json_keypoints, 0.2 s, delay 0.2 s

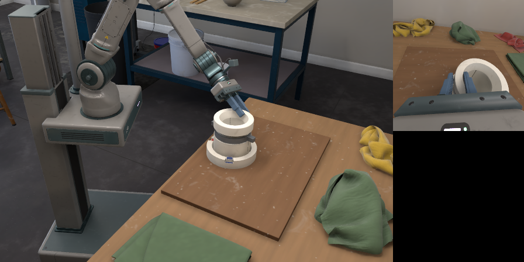R 597 -130 955, 62 -54 -57, -49 -83 25, 25. Base. Camera 533 -1280 1615, -7 84 -54, 100 9 1
{"arm": {"points": [521.9, -65.8, 1023.6, 607.6, -111.7, 949.9, 585.7, -149.0, 961.1]}, "base": [0.0, 0.0, 0.000]}

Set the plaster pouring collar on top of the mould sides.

{"arm": {"points": [521.9, -65.7, 1023.6, 612.6, -103.3, 947.3, 580.8, -157.3, 963.6]}, "base": [0.2, 0.0, 0.000]}
